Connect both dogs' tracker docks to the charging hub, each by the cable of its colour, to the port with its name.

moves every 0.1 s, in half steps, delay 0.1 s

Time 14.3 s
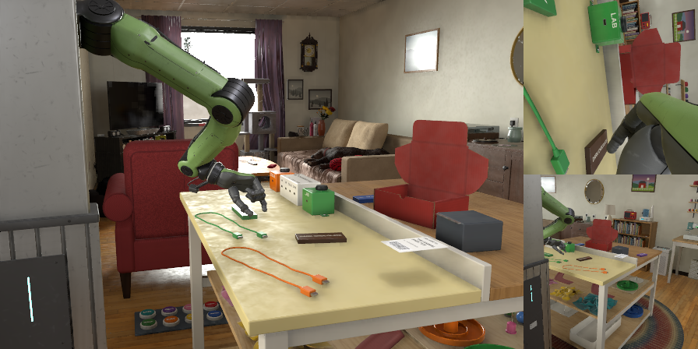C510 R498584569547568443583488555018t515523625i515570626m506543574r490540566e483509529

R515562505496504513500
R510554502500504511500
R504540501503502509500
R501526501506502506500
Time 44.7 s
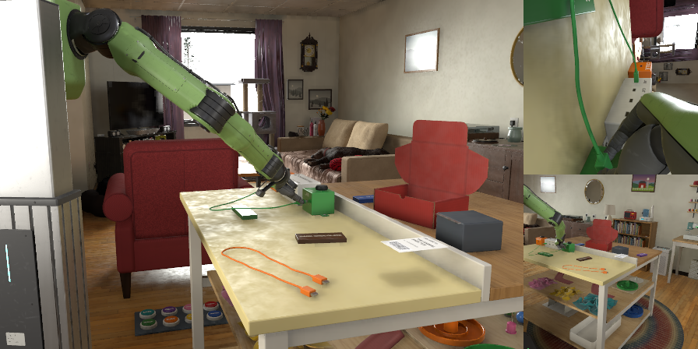C510 R533590632573565521472500596005t514532624i517559626m507545563r490544555e471515551

hold
hold
hold
hold
R508500500500500497500t505533485i506468483
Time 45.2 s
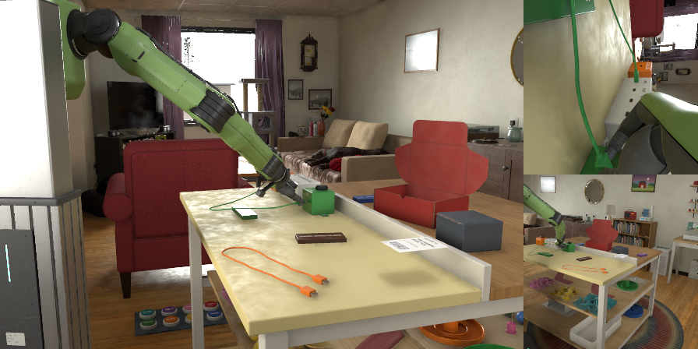C510 R533590632573566521472500596005t514533624i517559626m507545563r490544555e471515551

R513500502499498493500t506537482i507464479
R516500502497498491500t505538481i507463478
R518500502497498491500
R520502500499496490500
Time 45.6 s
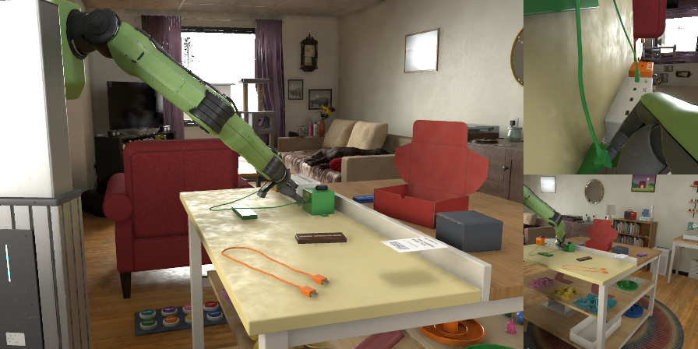C510 R534590632575563522471501596004t515533624i516559625m507545563r490544555e471516552

R518502499497496491500
R516502499
hold
hold
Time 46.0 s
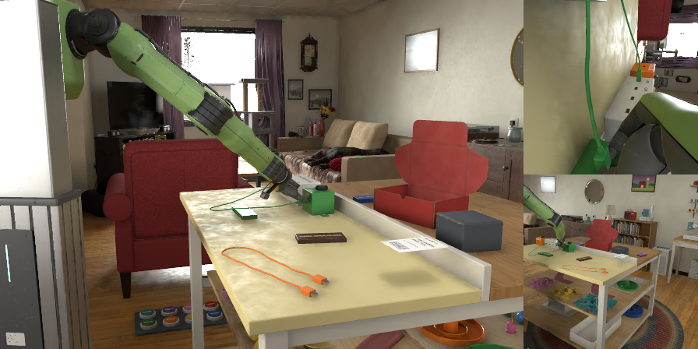C510 R536590633577559523469504595004t516532624i516558625m507545563r490544555e470517554

R506502500t503537482i507465480
R501500501t501528489i505473488
R501500501499500501500t500510497i501491497
R503500500t500499500i500501500
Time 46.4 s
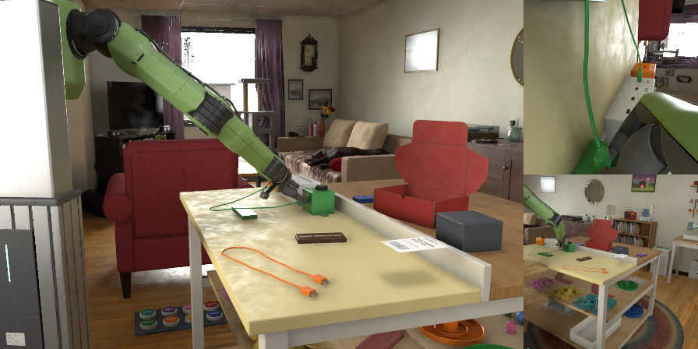C510 R535590633577560523469504595005t516532625i516558625m507545563r490544555e470517553

Rt500498500i500502500
Rt500498500i500503500
Rt500497500i500504500
Rt500492499i500510499m500499505r500498504
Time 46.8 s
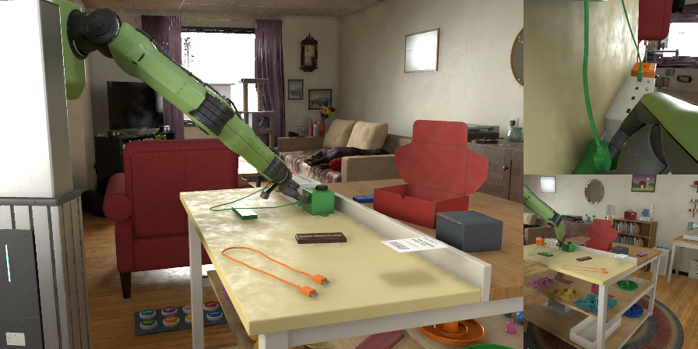C510 R536590633577560523469504595009t516529625i516562626m507545563r490544555e470517553

Rt500493500i500508500m500499504r500499505
Rt499495500i499505500m500499508r500499505
Rt499500500m500499507r500499506
R497500500m500500506
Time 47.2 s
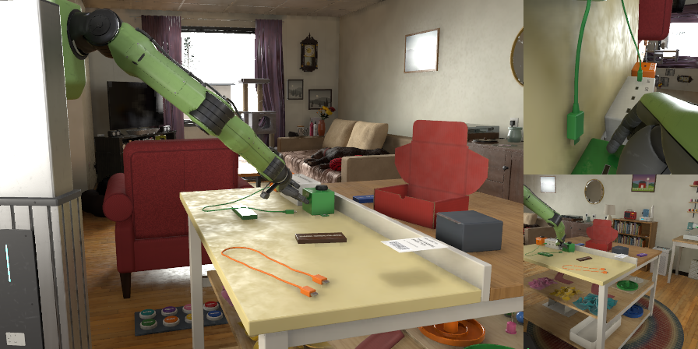C510 R536590633577560522469504595019t516523624i515570625m507544569r490542560e470517553

R487502496500500506500m500500503r500499504
R478502491500500511500m500500502r500499503
R472502488501500513500
R472502491501500513500
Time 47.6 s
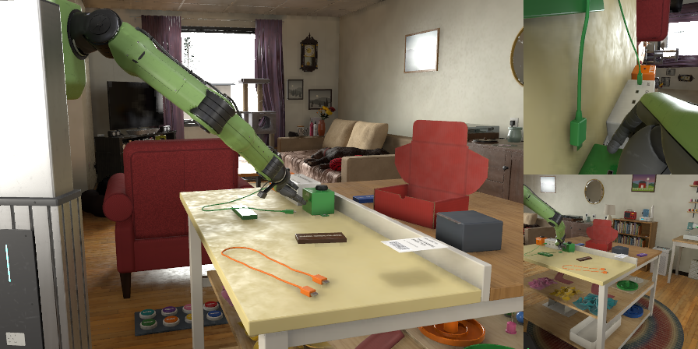C510 R532591632574564523469502595018t515524624i515570625m507543574r490540566e471515552

R482502495
R493500498500500503500
hold
Rt500504500i500496500
Rt500505500i500495500
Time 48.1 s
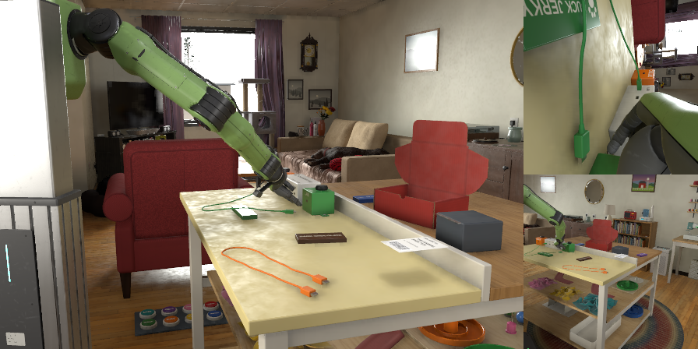C510 R529591631571567523469501595018t515524624i515570625m507543574r490540566e471514549

Ri500495500
Rt500504500i500495500
Rt500504500i501495500
Rt500504500i501494500
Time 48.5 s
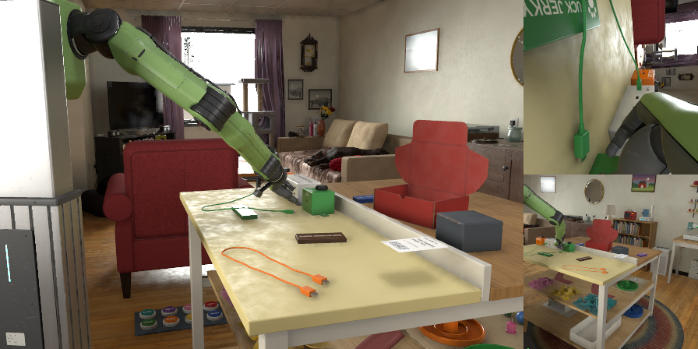C510 R529591631571567523469501595011t515529624i515565626m507543574r490540566e471514549

Rt500504500i501494500
Rt500504500i500495500
Rt500504500i500494500
R500500500t500504500i501494500
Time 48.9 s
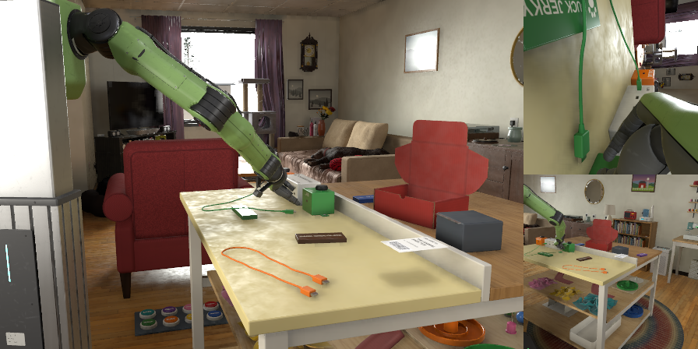C510 R529591631571567523469501595002t515533624i516558626m507543574r490540566e471514549

Rt500504500i501494499
Rt500504500
Rt500504500
Rt500505500i500499500
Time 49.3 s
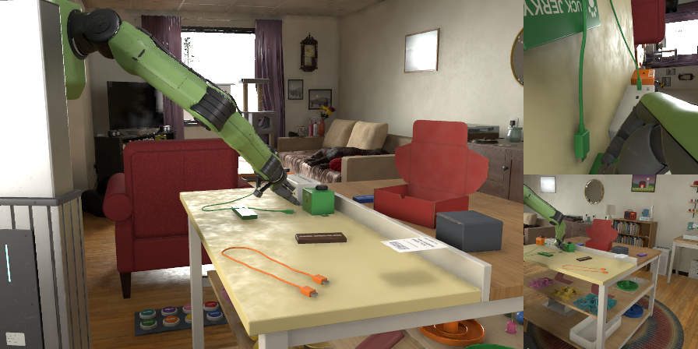C510 R529591631571567523469501595000t515538624i517551625m507543574r490540566e471514549

Rt500501499i499500500
Rt500509497i501491497m500500499r500500499
Rt501511496i502488496m500500497r500500497
Rt501509497i502490497
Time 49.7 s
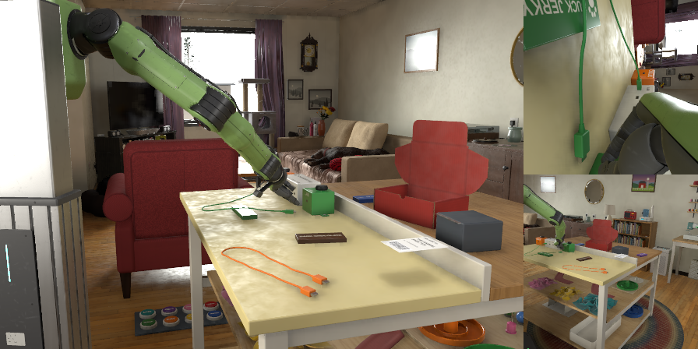C510 R529591631571567523469501595000t515540624i517551625m507543574r490540566e471514549

R504496501t501504499i501496499m500500497r500500497
R508494503501500499500m500500497r500500497
R511496506t500504499m500500497r500500497
R511500503501500496500r500501498
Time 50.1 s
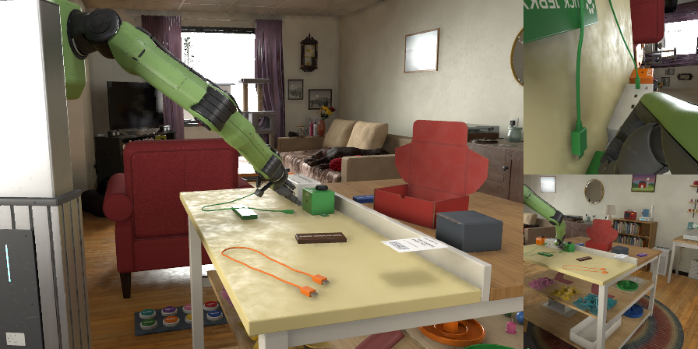C510 R530590631571566523469500595000t515540624i517551625m507543570r490540562e472514550

R513502502
R511500500501502499500
R507500502501502499500
hold
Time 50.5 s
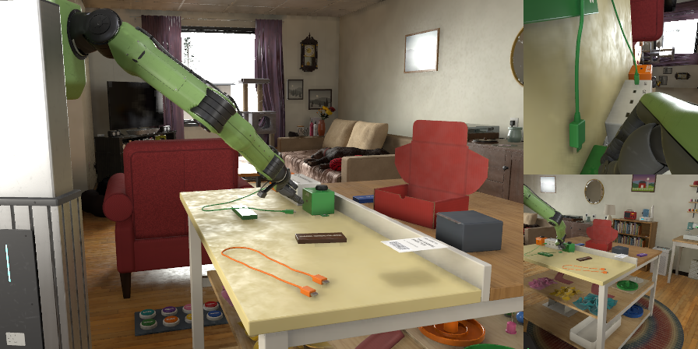C510 R533590631572565523470500595000t515539625i517550625m507543568r490541560e471515551

hold
Rt500504498i500497499
hold
Ri501497499
R500500500
Ri501498499
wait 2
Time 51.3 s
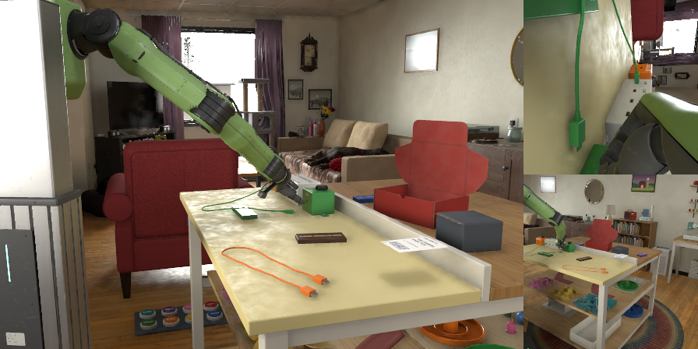C510 R533591632573565523470500595000t514538624i518549625m507543568r490541560e471515551

Rr500500501
Ri500500499
Rt501505499m500500501
hold
Rt500504499i500501500
R500500500
Ri500502500m500500501r500500501
Rt500504498
hold
Ri500501500
hold
R496500501499502501500t500503499i500502500
R491502503499506504500t500495500i499510502m500500501r500499501
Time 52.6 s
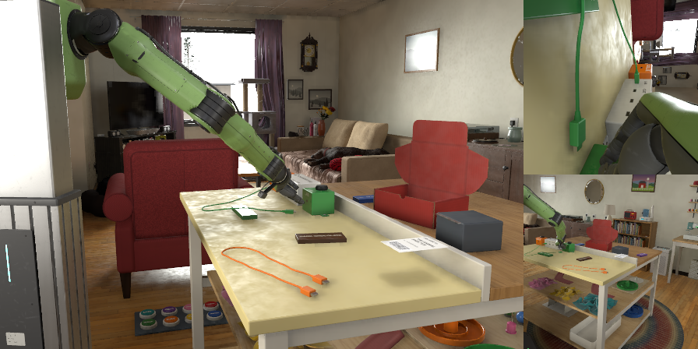C510 R533591632573565523470500595000t515538624i518549625m507543570r490541562e471515552

R486504503498514510500t500486500i498520502m500500503r500499503
R477506502500522514500t500483500i498525502m499500504r500499504
R473506504498526516500t500488500i498517499
R470506504498528516500i499507498
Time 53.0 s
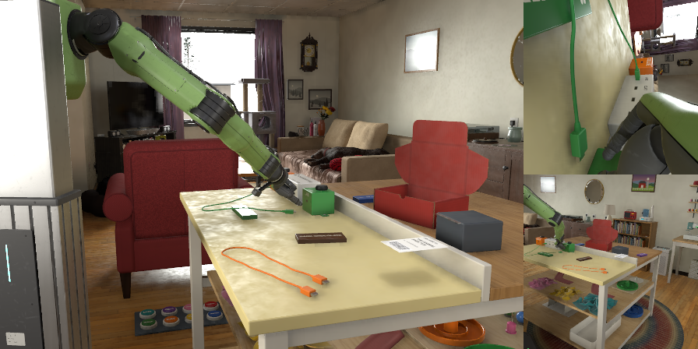C510 R530592632570569516479499598012t515527624i516565627m506543573r490540565e471515551

R472506502500528514500t500499500i499501499
R474508502501526513500t500501501
R480510502501520510500t500501500
R487518501500512506500
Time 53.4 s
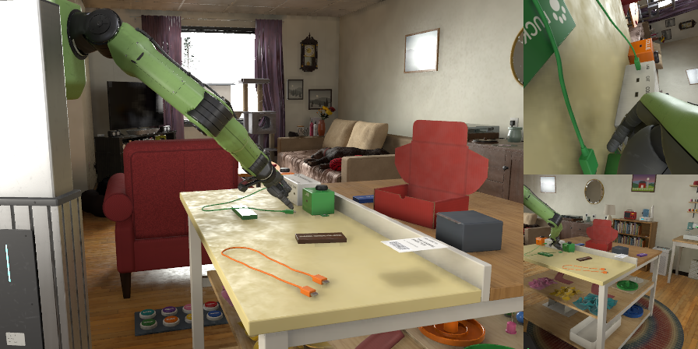C510 R524594632564577502500498600021t514522624i515572626m506543574r490540566e469517551

R493520501500506503500t500501500
R497518500
R500512500
hold
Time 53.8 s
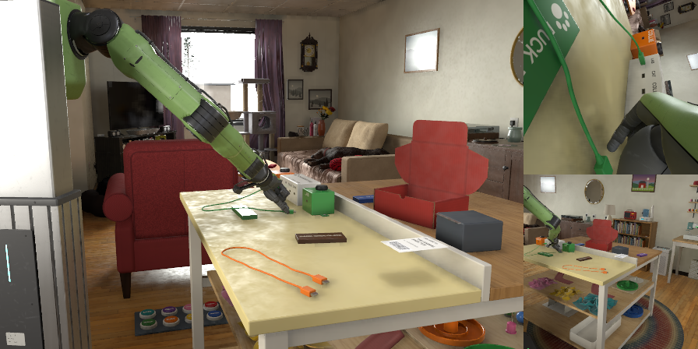C510 R522598632562579498506498600020t515523624i515572626m506543574r490540566e466521552

Rt501501500
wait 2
Rt501505500i499494500
Ri500494500
Ri500493499
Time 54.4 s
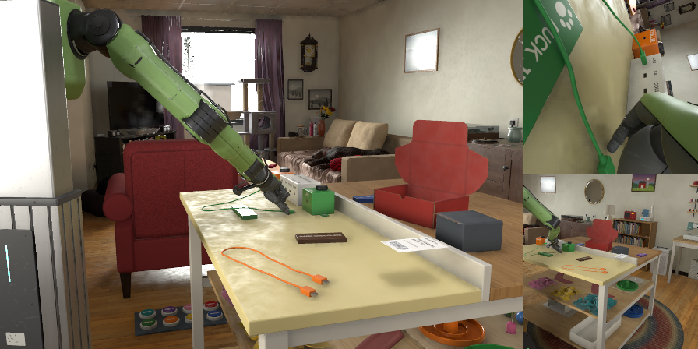C510 R522598632562579498506498600017t514525624i515570626m506543574r490540566e466522552

Rt501504500i500493499
Rt501504500i500494500
Rt501504500
Rt501504500i501495500
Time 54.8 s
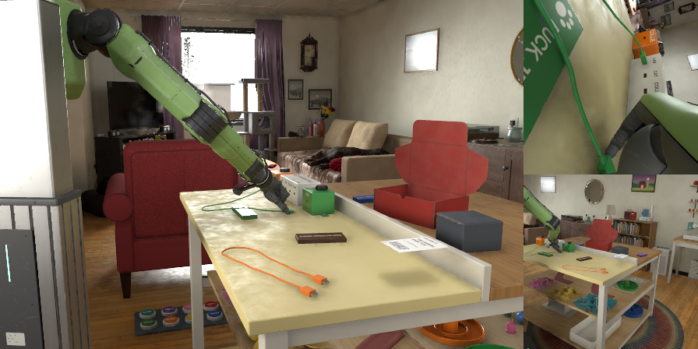C510 R522598632562579498506498600009t514529624i515563626m506543574r490540566e466522552

Rt501504500i501493500
Rt501500500i501496499
Rt502510497i502489496m500500499r500500499
Rt503521493i504479491m501500497r500500497
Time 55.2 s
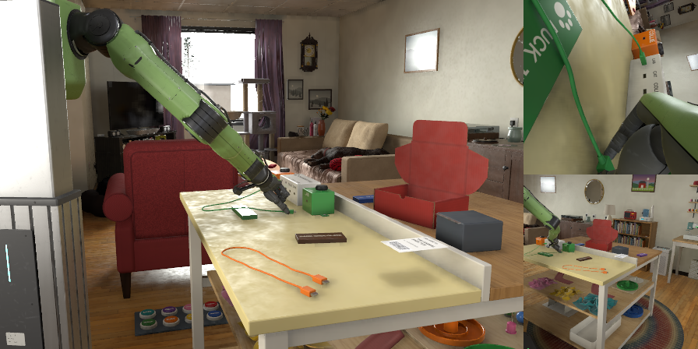C510 R522598632562579498506498600007t514530625i516560626m506543574r490540566e466522552

Rt504530488i505473487
R499500499m500500497r500500497
R499496499i504473487m500500497r500500497
R500482500t503521492i503479491m500500497
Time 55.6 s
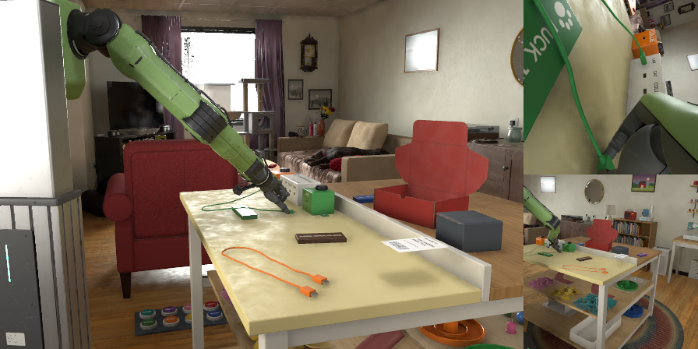C510 R522598632562579498506498600004t514532624i516559625m506543571r490540563e466522552

R500466500t502513496i502487495m500500497r500500497
R499452499i502487496m500500497r500501497
R497444497500498500500m500500497
R497444494497494497500m500500497r500501497
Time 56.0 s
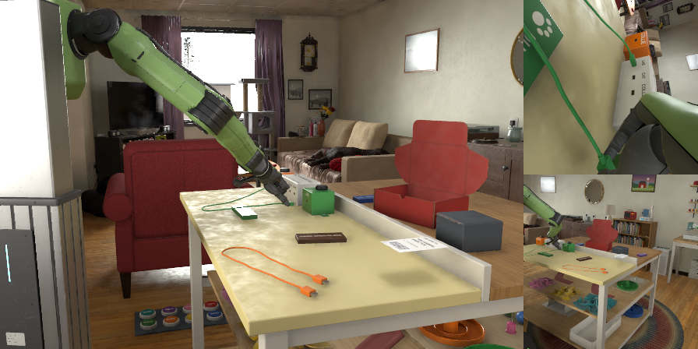C510 R522590632562578498506498600005t514532624i516559626m506544567r490541559e470516550

R496452487492488494500
R493462481485482493500m500501497r500501498
R492468477482476493500
R492472480482478495500
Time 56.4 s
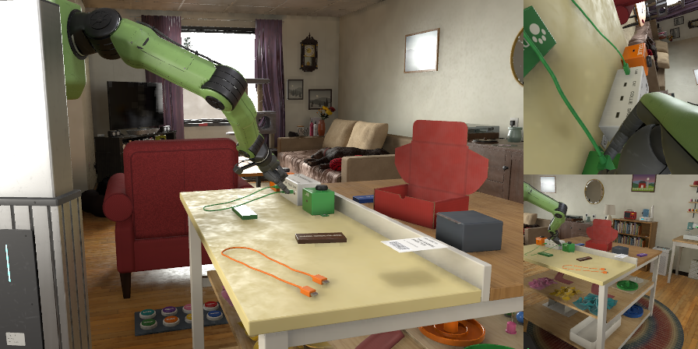C510 R521580629565576499495506600005t514532624i516559626m507544564r490542556e478501547

R495478486484484498500t503515496i503485495r500501499
R496486490487490498500t502513496i502486495
hold
hold
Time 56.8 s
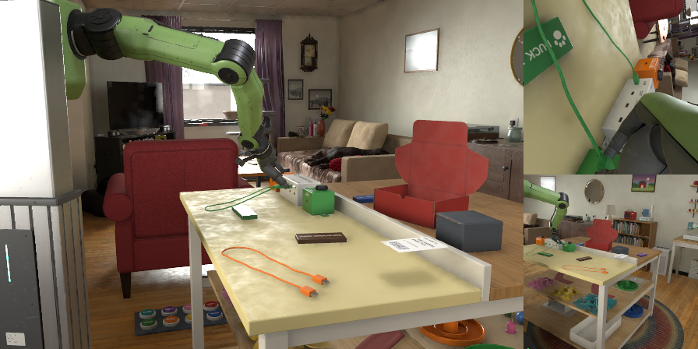C510 R520576626567574498485516597006t515532624i516559626m507545563r490543556e485485551

hold
B502500503
B508500511
B514500518
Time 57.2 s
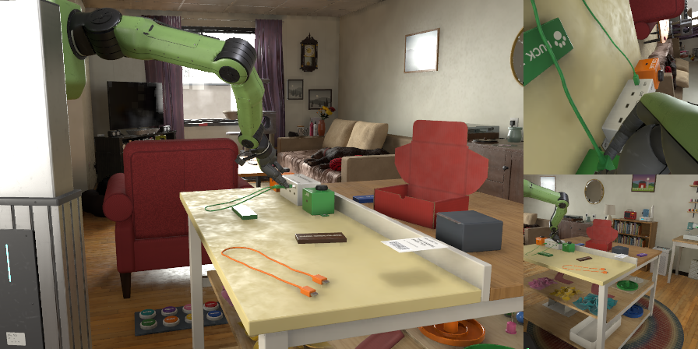C510 R520576627567574498484516597006t515531624i516559626m507545563r490543555e485484552

B512500516
hold
hold
hold
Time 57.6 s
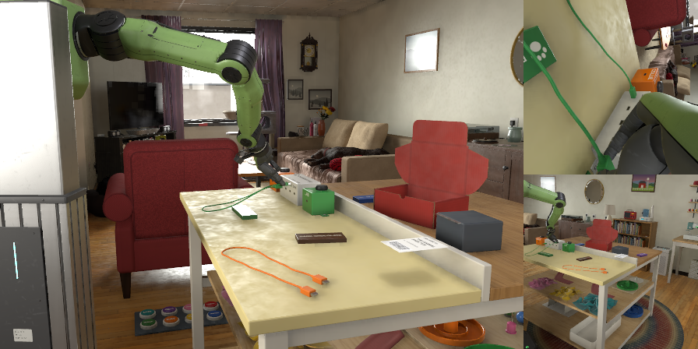C510 R518577639567574500481517597006t515531624i516559626m507545563r490543555e486484562

hold
hold
hold
hold
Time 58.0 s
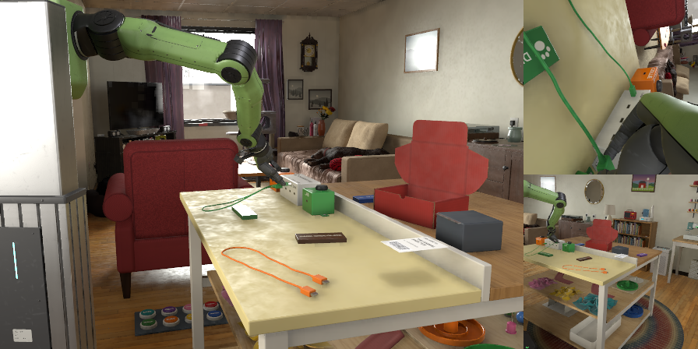C510 R518576637567574501481516597006t515531624i516559626m507545563r490543555e486484561

hold
R507512490501496501500
R517526486504492504500
R530542479507488507500
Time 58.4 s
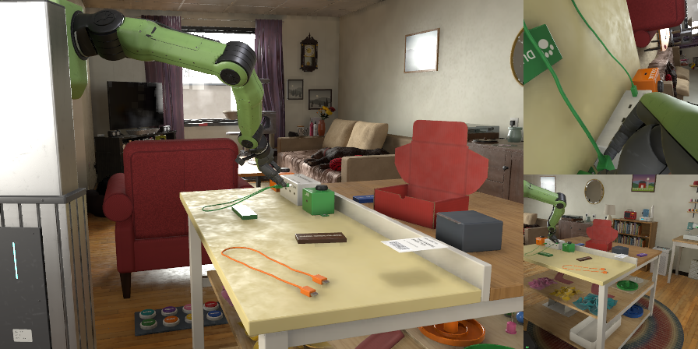C510 R519578636566575502479516597006t515531624i516559626m507545563r490543555e485486560

R534550472511484506500
R536548474514486503500t502515496i502486495
R534538481516490502500t502514496i502487495
R526522492513494499500
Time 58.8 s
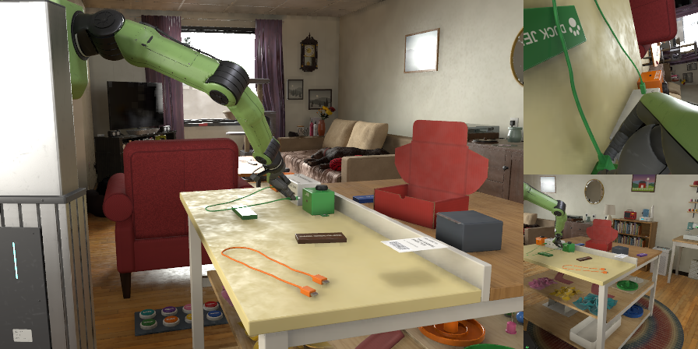C510 R526588631563576515469506595006t515531624i516559626m507545563r490543555e480498555

R517508500509498497500
R508500503504500499500
hold
hold
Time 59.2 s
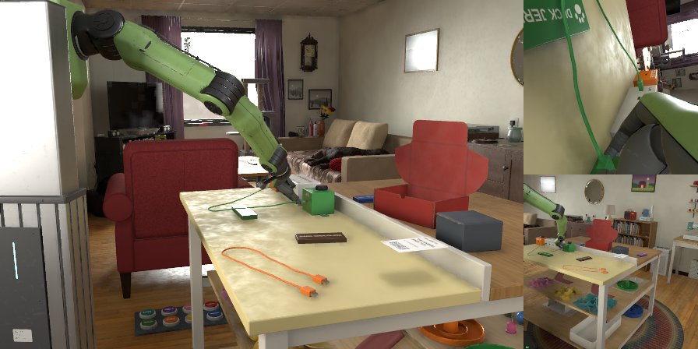C510 R530590631563575520467502594006t515531624i516559625m507545563r490543555e477504555

hold
R499500501
R501500501
R506500503501500499500
R510500504503500497500
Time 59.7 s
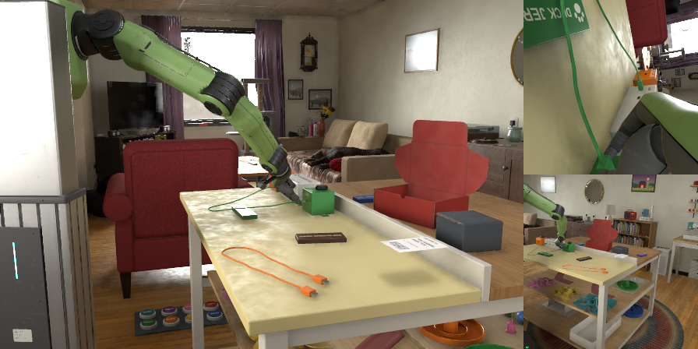C510 R530590631563575521468501595006t515531624i516559625m507545563r490543555e477504555

R510502504503502497500
R511502503503502497500
R511502503501500496500
R510500502501500496500t501515495i503486495
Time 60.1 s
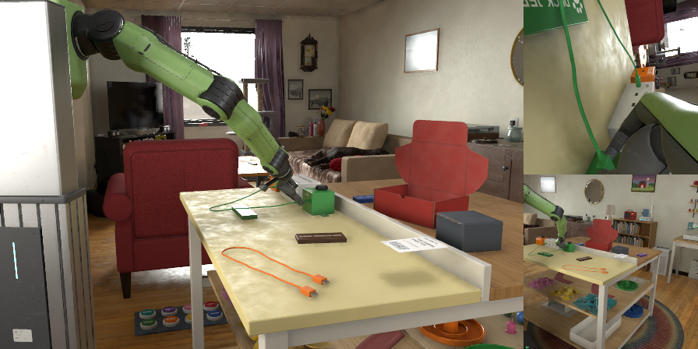C510 R532590632565573522468500595006t516531624i516559625m507545563r490543555e476507556

Rt500518494i503483494
R507500499t500521493i503481493
Rt500523492i503478491
Rt500525490i504475489
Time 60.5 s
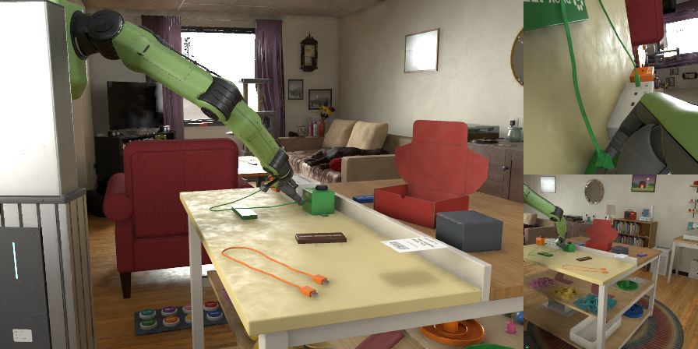C510 R532590632565572522468500595005t517532624i516559626m507545563r490543555e475508556

Rt500527489i505472487
R508500500500500497500t501534484i506465481
R513500499499496493500t502536482i507463479
R518500499497494489500
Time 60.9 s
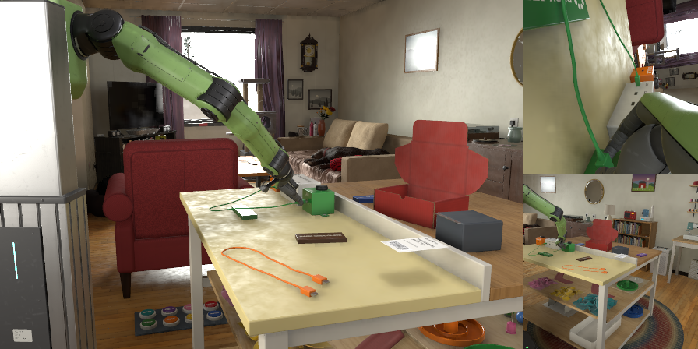C510 R533590632566572522468500595004t517533624i517559626m507545563r490543555e475508556

R521500499497496489500
R523500500497496489500
R525500500497496489500
R527502499497498489500t500534483
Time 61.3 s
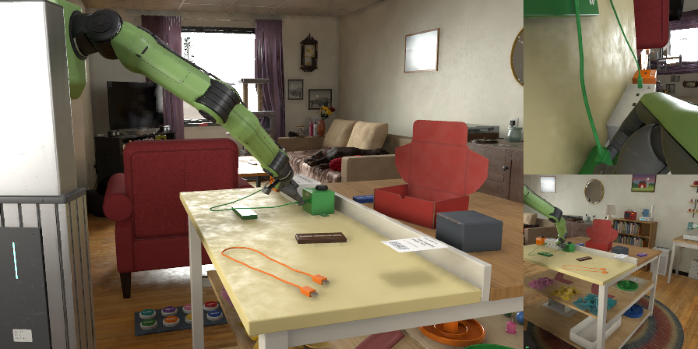C510 R534590632570567525464504593003t520535623i515560626m507545563r490543555e474510557

hold
hold
hold
hold
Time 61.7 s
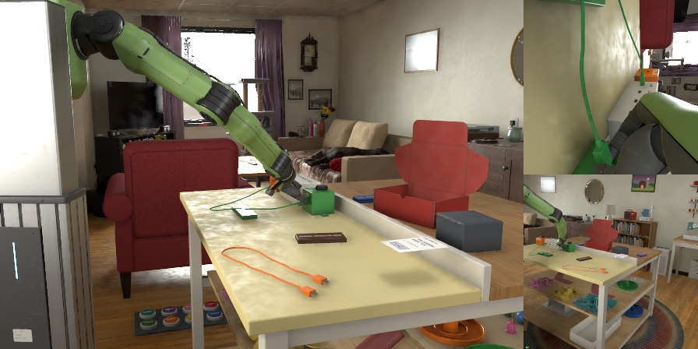C510 R536590633572565525463506593003t520535623i515560626m507545563r490543555e474510558

hold
hold
hold
hold
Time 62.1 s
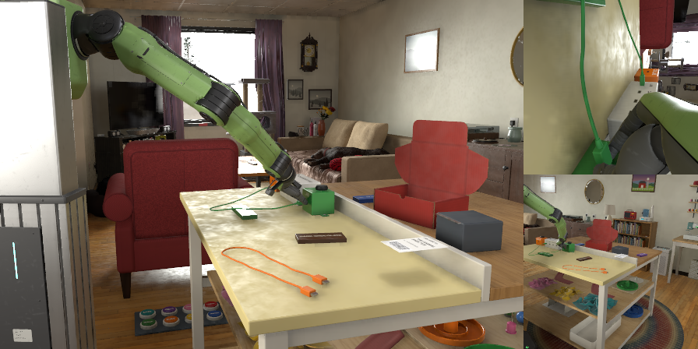C510 R536590633572565525463506593003t520535623i515560626m507545563r490543555e474510558

hold
hold
hold
hold
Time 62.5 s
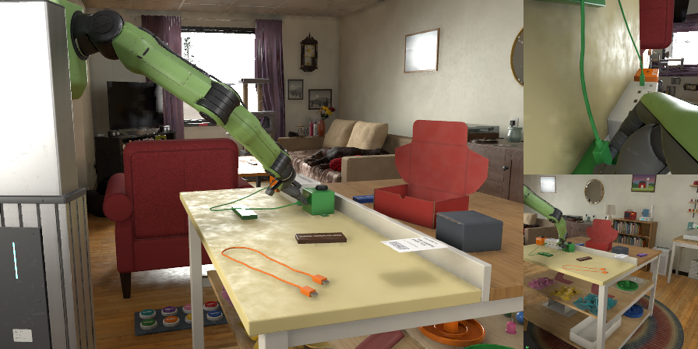C510 R536590633572565525463506593003t520535623i515560626m507545563r490543555e474510558

hold
hold
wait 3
R503500497500500500500
R500500500t500525489i506471486
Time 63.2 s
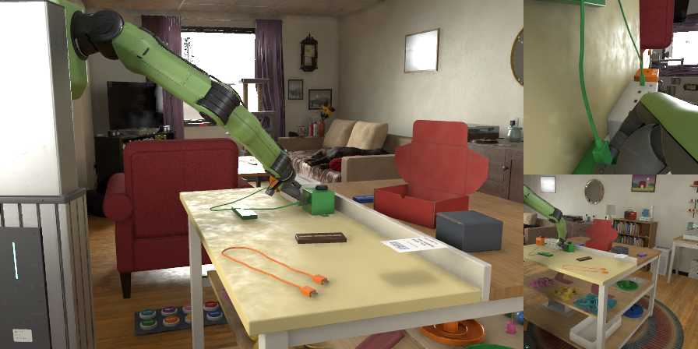C510 R536590633572565525463506593003t520535623i515560626m507545563r490543555e474511558

Rt500509497i502490497
R501498499t500499500i500501500
Rt500498500i500502500
Rt499497500i499502500
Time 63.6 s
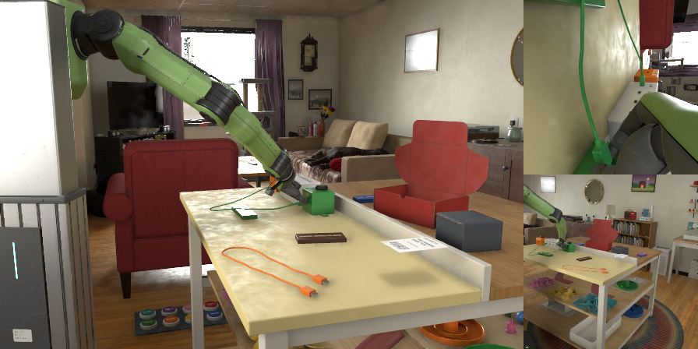C510 R536590633572565525463506593004t521534623i515562626m507545563r490543555e474510557

Rt499496500i499503500
R499500499500500500500t497491501i500508499m500501503r500498505
Rt496493501i500507499m500499504r500499505
Rt496495501i500504499m500499508r500499505
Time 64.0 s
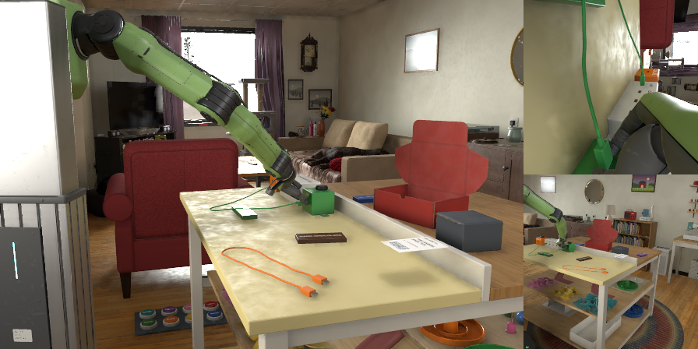C510 R537590632572565524463506593011t520529623i515566626m507545563r490542556e474510557

Rt496497501m500499508r500499506
Rt495497500i500499500
R493500498500502506500t494496500m500500503r500499504
R483502497500506511500m500500502r500500502
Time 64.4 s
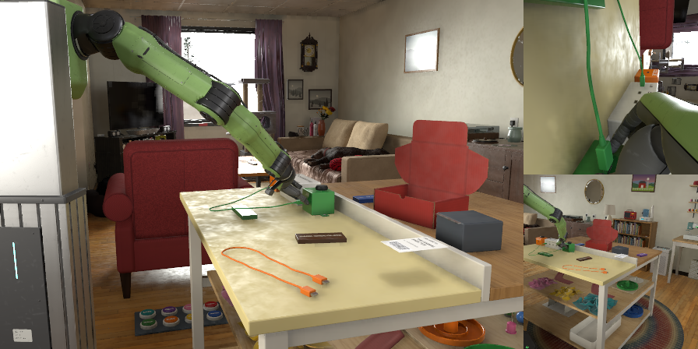C510 R536590633572565525463506593017t518526624i515570625m507544572r490540564e474510557

R479502495500506514500t498498500
R477502497501506513500t501501500
R479502495501506513500
R479502495500506511500
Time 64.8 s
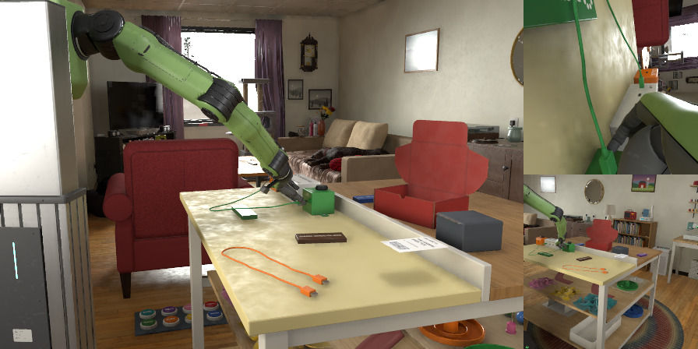C510 R532591632567571522467502594019t513522624i515570625m507543574r490540566e475508556

hold
R496500499500502503500t501500500
hold
hold
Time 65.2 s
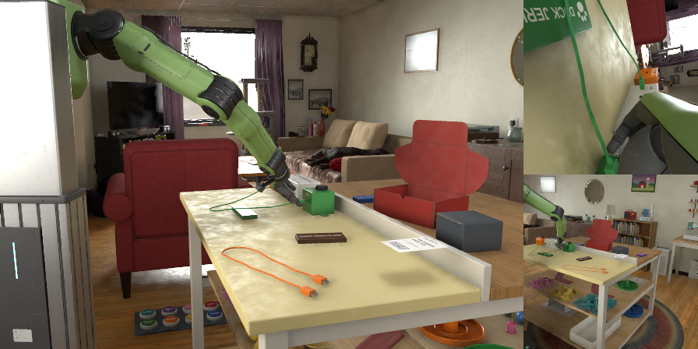C510 R529592631563575520470501595018t514524624i515570625m507543574r490540566e476507555

R496500504
R496500507501500499500t500504500i500496500
R497500506
Rt500504500i500495500
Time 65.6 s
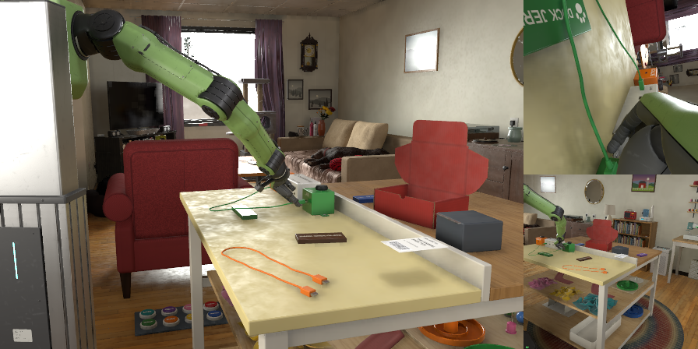C510 R529592632563575520470500595018t515524624i515569625m507543574r490540566e475507555

Rt500504500i500495500
Rt500504500i500495500
Rt500504500i501495500
Rt500504500i501495500
